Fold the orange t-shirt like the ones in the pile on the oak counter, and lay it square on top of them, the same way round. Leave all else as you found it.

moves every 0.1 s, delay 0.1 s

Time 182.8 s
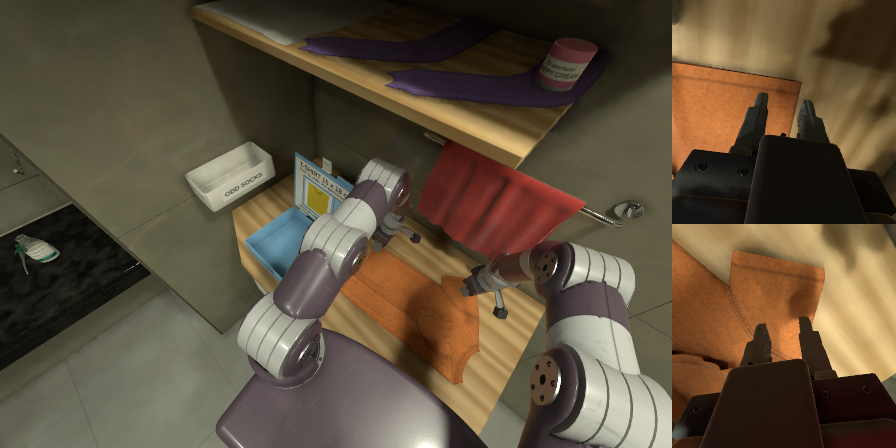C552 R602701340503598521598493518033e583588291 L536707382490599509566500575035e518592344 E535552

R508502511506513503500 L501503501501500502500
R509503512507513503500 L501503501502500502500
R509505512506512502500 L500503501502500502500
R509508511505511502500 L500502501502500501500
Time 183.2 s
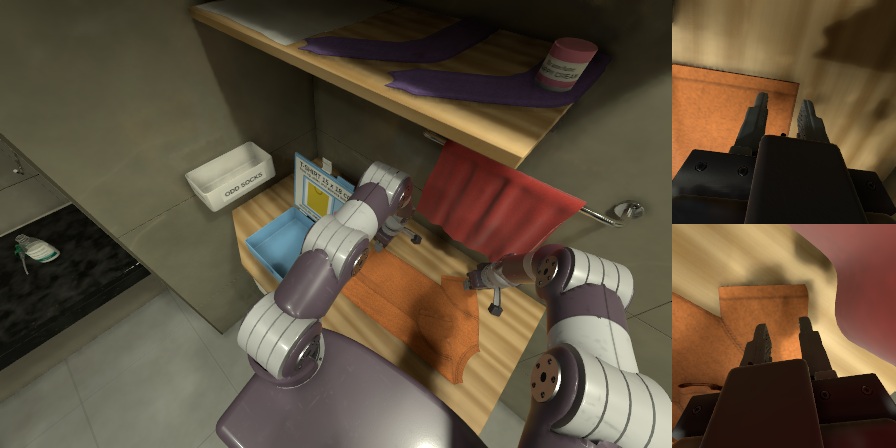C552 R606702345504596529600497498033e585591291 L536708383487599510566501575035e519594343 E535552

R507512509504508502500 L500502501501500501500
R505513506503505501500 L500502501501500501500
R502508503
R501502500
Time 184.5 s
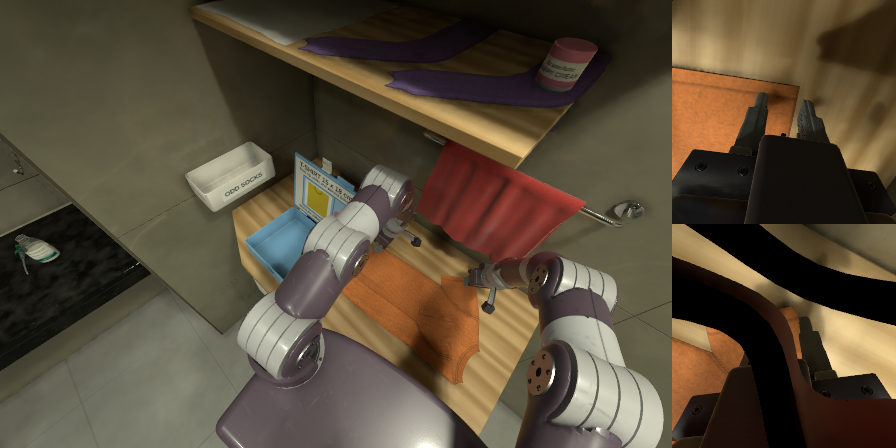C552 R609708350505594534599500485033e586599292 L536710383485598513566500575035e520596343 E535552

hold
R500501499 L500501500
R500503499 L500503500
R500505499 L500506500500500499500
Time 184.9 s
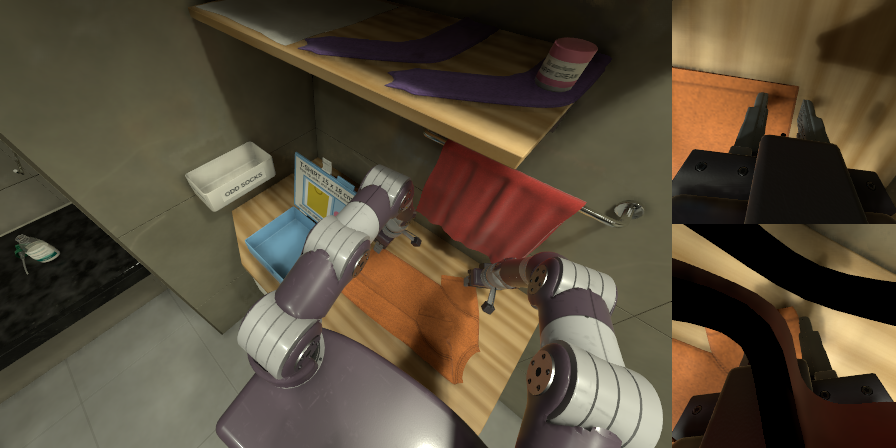C552 R609708350505594534599500485033e587599292 L536710383485598513566500575035e520596343 E535552

R500506499 L500507500499500499500
R500505499 L500506500
R499504498 L500504499500500499500
R499502498500500500497
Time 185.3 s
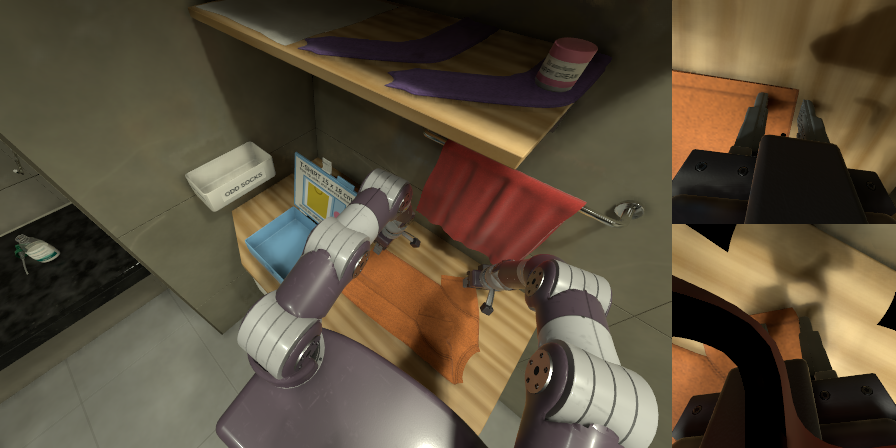C552 R610711350505594534599500485033e587602292 L536713384486598511566500575035e520599344 E535552

R499502498500500500496
hold
R500502498500500500503
hold
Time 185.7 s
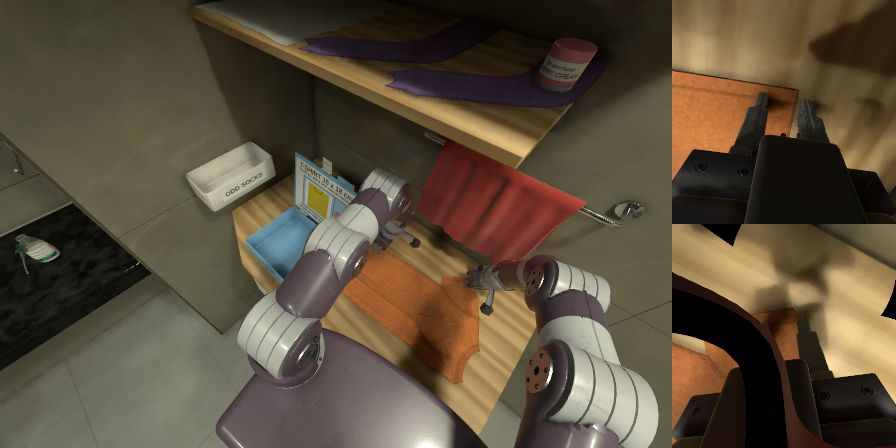C552 R610711350505594534599500485029e587602292 L536713384487598512566500575035e520599344 E535552

hold
R498502499499500500495 L499502499500500500495
R497502499499500500490 L498502498500500500489
R496502499
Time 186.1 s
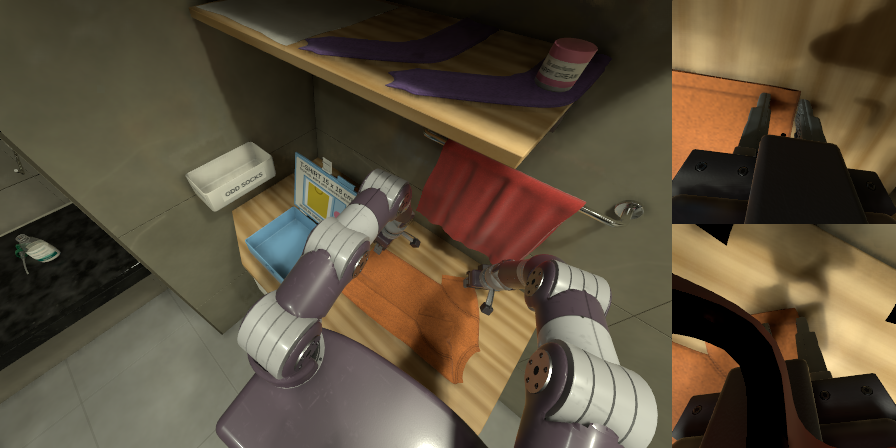C552 R610711350505594534599500485022e587602293 L536713384487598511566500575024e520599345 E535552

R496502499500500500494 L498503498500500500494
R495502499
R496502499500500500495 L498502498500500500494
R496502499 L497502497
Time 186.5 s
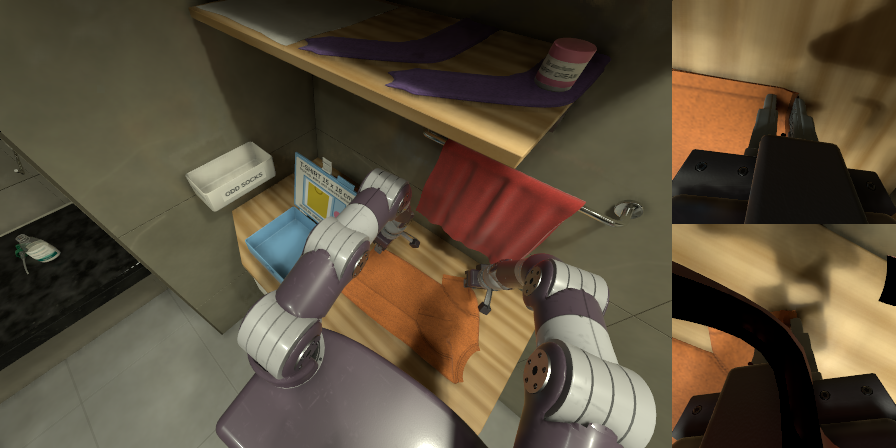C552 R608711351505594534599500485011e586602293 L536713384487599511566500575012e520599345 E535552

R496502499500500500497 L497502497500500500496
R495502498
R495502498499500500497 L498502498
hold
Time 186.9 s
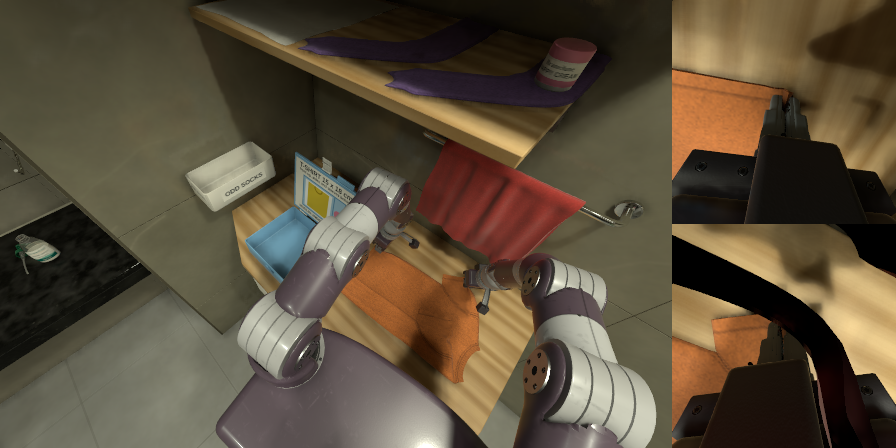C552 R607711351505594534599500485003e585601293 L535713383487599511566500575006e520598344 E535552

R498502499500500500505
hold
R498502498500500500495 L498502498500500500495
hold
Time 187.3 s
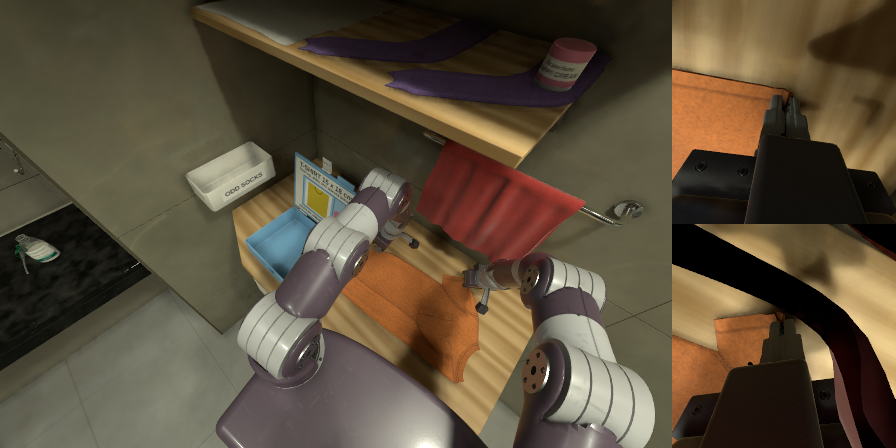C552 R607711351506594534599500485003e585601293 L535713383487599511566500575006e520598345 E535552

R498502499 L498502498
hold
hold
L498502498500500501500
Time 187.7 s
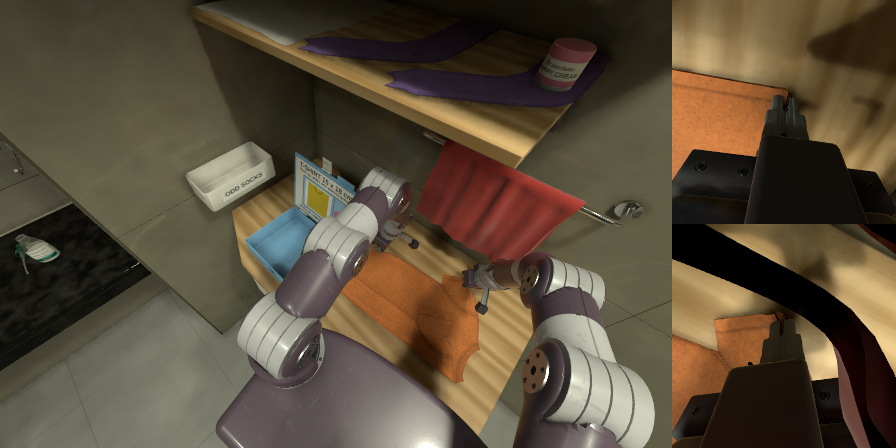C552 R606711351506594534599499485003e585601293 L535713383488599512566499575004e520598344 E535552

hold
hold
R497499497498498498500 L497500498
R495495495497496495500 L497498498
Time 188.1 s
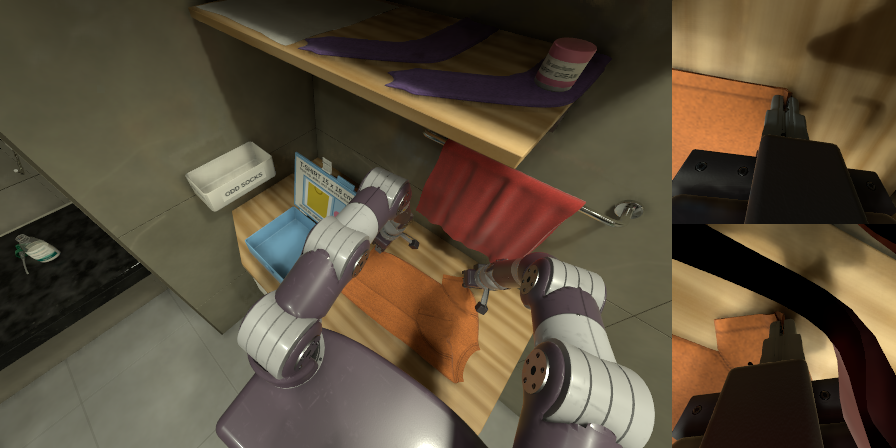C552 R606711350506594534599499485003e585601293 L535713383487598512566500575004e520598344 E535552

R493491493496494495500 L497497498
R493488492496492497500 L497496498
R492486490495490498500 L497495497
R491485488494488498500 L497495495
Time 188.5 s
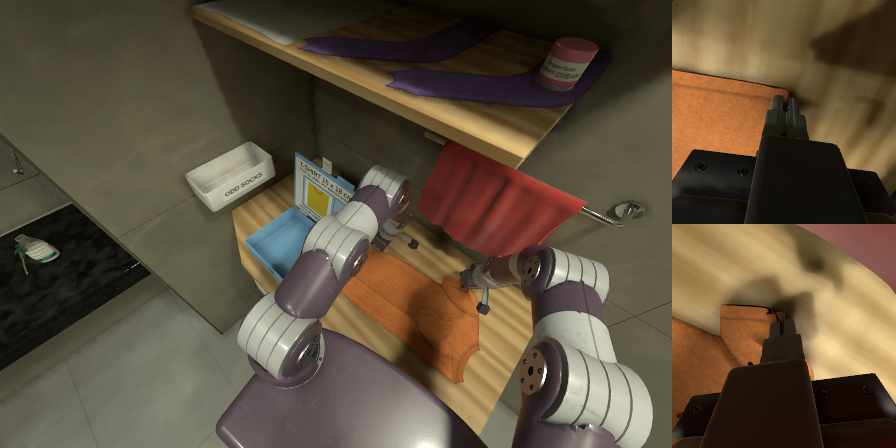C552 R604707347508595529600493496003e583596294 L534712382487598512566500575004e519597344 E535552

R490484488493487498500 L497495495
R490484488493487499500 L497495496
R490485488494487499500 L497495496
R490485488494487499500 L497495496
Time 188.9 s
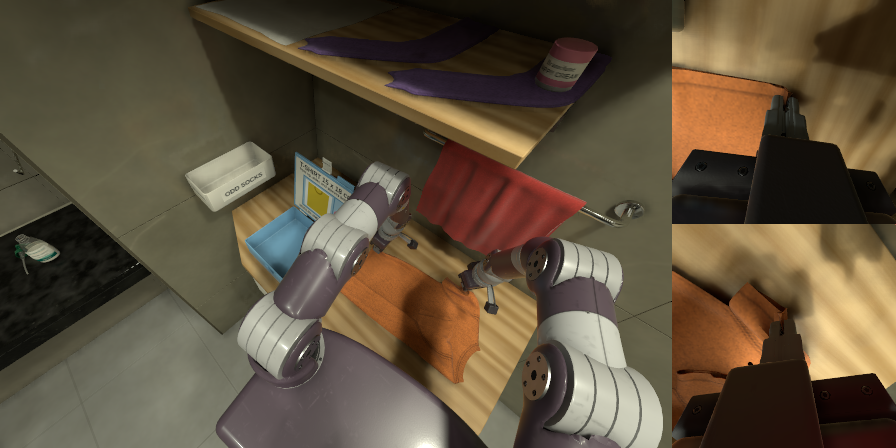C552 R600700343506597522598490515003e581588294 L533710380487598512566500575004e519594343 E535552

R490484488494487499500 L497495496
R490484488494487499500 L497495496
R490485489494486500500 L497495496
R491485489494486500500 L497495496
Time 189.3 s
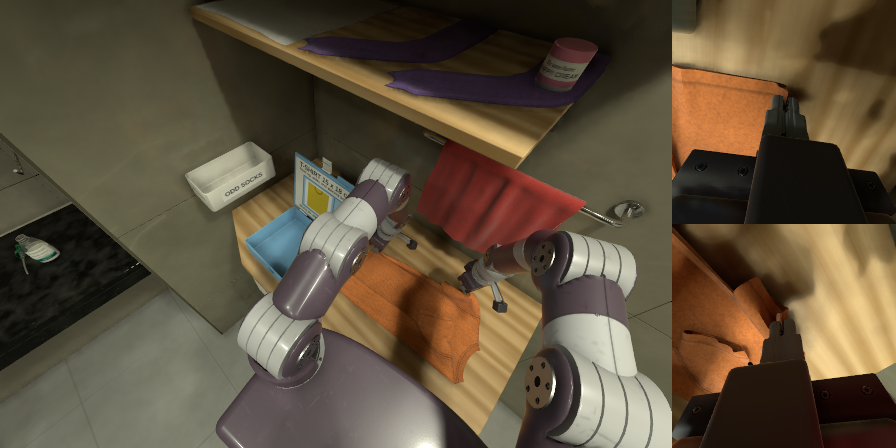C552 R595694338504599514593491535003e578581292 L532708379487598512566500575004e519592343 E535552

R491484489494487501500 L497496496
R490485487494487501500 L497495496
R490486488494486501500 L497495496
R490487488494486501500 L497495496
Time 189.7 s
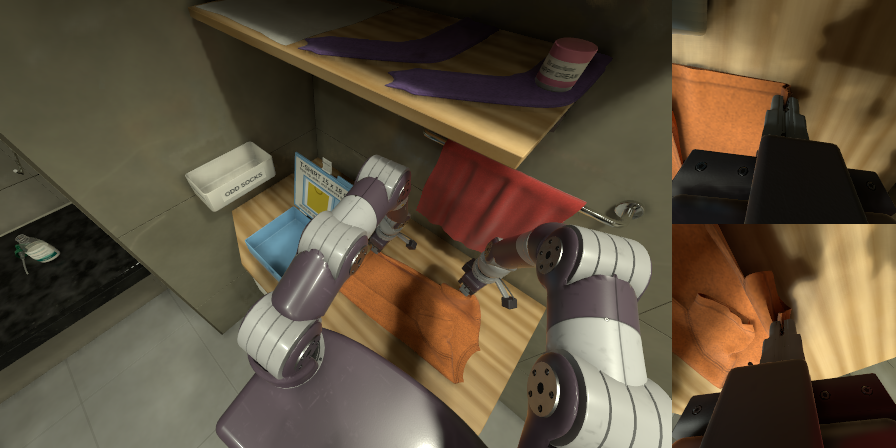C552 R591688333502600506584495554003e576576290 L531707378487598512566500575004e518589342 E535552

R490488488495487501500 L497496496
R490490488497487501500 L497495496
R490493488498487500500 L497495496
R490496488499487500500 L497496496
